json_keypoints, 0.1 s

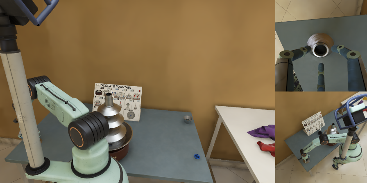R 306 562 62, 1 0 -100, 83 -56 1, 64, tips 0 -40 146, 35 20 147, -35 20 147. Base. Camera -509 -226 913, 88 7 -47, 10 -99 4
{"arm": {"points": [304.8, 562.3, 182.3, 271.0, 586.0, 62.1, 340.5, 538.9, 62.6], "thumb": [0.0, -39.9, 146.2], "index": [34.7, 19.8, 147.0], "middle": [-34.7, 20.2, 146.7]}, "base": [0.0, 0.0, 0.000]}

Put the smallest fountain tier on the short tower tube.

{"arm": {"points": [304.6, 562.3, 162.5, 273.6, 584.2, 42.6, 335.7, 542.1, 42.4], "thumb": [0.0, -35.9, 147.2], "index": [29.7, 16.8, 147.0], "middle": [-30.7, 17.2, 146.7]}, "base": [-0.1, 0.0, 0.000]}
